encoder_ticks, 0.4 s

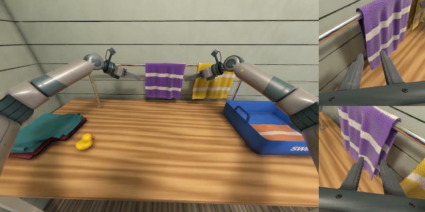R joints 90 43 -69 79 -83 50 -12, 844 -196 281, 62 62 -47, 71 -71 0, 39. L joints 95 40 -76 79 98 -46 -9, 847 150 289, 61 -63 -47, -72 -70 0, 39. Torso joints 558. Base. Head 0 32. Camera 146 0 505, 85 0 -53, 0 -100 0
3077,2542,1264,2952,1104,2618,1916,39,3129,2507,1185,2950,3167,1524,1951,39,558,0,0,2048,2047,2412

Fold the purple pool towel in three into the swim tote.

3074,2480,1265,2847,1108,2613,1867,39,3128,2415,1182,2819,3187,1527,1890,39,558,0,0,2048,2047,2412
